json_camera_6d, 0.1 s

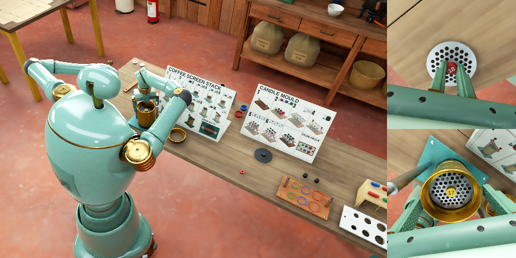R -257 -118 1648, -6 67 74, 96 -17 23, 110. L -574 -184 1838, -6 67 74, 30 72 -62, 19. Base. Camera 1290, 7 -67 -74
{"right": {"position": [-0.257, -0.118, 1.648], "rotation": [-0.277, -0.721, 0.635, 0.959, -0.165, 0.231], "gripper": 0.110}, "left": {"position": [-0.574, -0.184, 1.838], "rotation": [0.953, -0.181, 0.243, 0.296, 0.723, -0.624], "gripper": 0.019}, "base": [0.000, 0.000, 0.000]}

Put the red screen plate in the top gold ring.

{"right": {"position": [-0.250, -0.139, 1.621], "rotation": [-0.276, -0.722, 0.634, 0.959, -0.165, 0.230], "gripper": 0.110}, "left": {"position": [-0.567, -0.206, 1.811], "rotation": [0.953, -0.182, 0.242, 0.297, 0.724, -0.623], "gripper": 0.000}, "base": [0.000, 0.000, 0.000]}
